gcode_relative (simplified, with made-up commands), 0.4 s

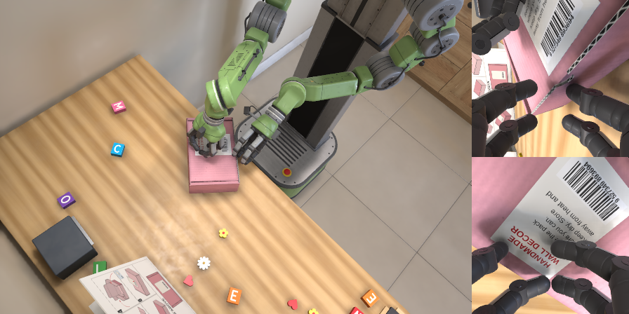R 621 -16 85, 16 -2 -99, -9 100 -3, 38, tips 16 -46 147, 18 8 139, -18 8 139, -18 -8 139. L 548 82 74, 86 7 -51, -51 -2 -86, 25, tips 16 22 146, 18 -20 146, -18 -20 146, -18 20 147. Base. Camera 1036 357 1140, -39 -24 -89, -71 70 13

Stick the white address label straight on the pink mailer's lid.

T1 G91 G1 X-11.4 Y-0.3 Z-0.1 A0.1 B0.0 C-0.3 S45.3
T1 M100 (thumb) 0.1 -16.6 6.8
T1 M100 (index) 0.0 35.9 12.4
T1 M100 (middle) 0.0 35.5 12.7
T1 M100 (ring) 0.0 -35.5 12.7
T2 G91 G1 X0.0 Y-0.3 Z0.1 A0.0 B0.0 C0.0 S20.5
T2 M100 (thumb) 1.1 -0.9 -0.3
